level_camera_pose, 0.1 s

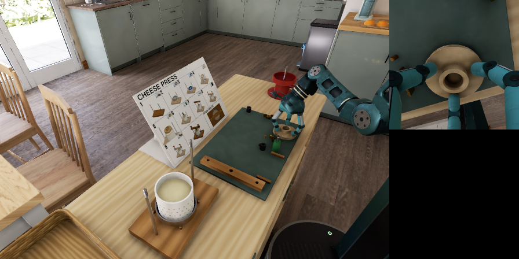R 369 586 750, 0 100 0, 100 0 6, 56, tips 0 -36 152, 31 18 152, -31 18 153. Base. Camera 626, -2 61 79, 100 3 0
R592647437500600500600500506056t500500500i500500500m500500500 B500500500

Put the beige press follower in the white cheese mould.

R592647438500600500600500506043t500505500i496498500m505497500
